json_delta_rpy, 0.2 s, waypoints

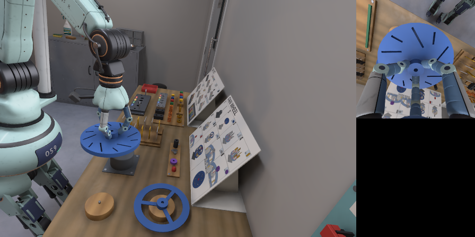R 391 -121 223, 0 -1 -100, 0 100 -1, 27, tips 0 -22 145, 19 11 146, -19 11 146. Base. Camera 607 -606 569, -4 88 -47, 98 12 14

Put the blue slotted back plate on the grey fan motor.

{"arm": {"position": {"x": -4.0, "y": 85.3, "z": 26.3}, "rotation": {"roll": 0.6, "pitch": 0.0, "yaw": 0.0}, "grip": 0.10, "thumb": {"thumb_x": 0.0, "thumb_y": 24.3, "thumb_z": -13.6}, "index": {"index_x": -31.5, "index_y": -17.1, "index_z": -21.9}, "middle": {"middle_x": 31.1, "middle_y": -18.1, "middle_z": -22.9}}, "base": {"forward": 0.4, "left": 0.1, "turn_left": 0.0}}
